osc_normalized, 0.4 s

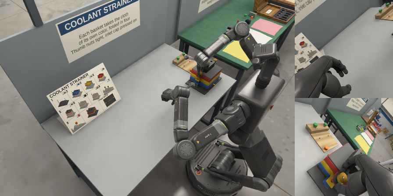R 414 -76 166, -6 -2 -100, 31 -95 0, 29, tips 16 24 124, 23 67 125, 5 69 125, -10 43 56, -22 42 51. L 397 281 163, -1 -9 -100, -99 17 0, 28, tips 15 -25 124, 24 -68 125, 6 -69 125, -10 -40 66, -22 -39 59. Base. Camera -93 1021 1188, 45 -48 -75, -73 -68 0

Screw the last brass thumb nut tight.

[-0.011, 0.003, 0.018, 0.019, -0.027, 0.466, 0.40, -0.007, 0.006, 0.000, 0.000, 0.007, 0.000, 0.006, 0.002, 0.001, 0.001, -0.015, 0.039, 0.000, -0.011, 0.027, 0.000, 0.000, 0.000, 0.000, 0.000, 0.000, 0.41, 0.000, 0.000, 0.000, 0.000, 0.000, 0.000, 0.000, 0.000, 0.000, 0.000, 0.000, 0.000, 0.000, 0.000, 0.000, 0.000, 0.000, 0.000]
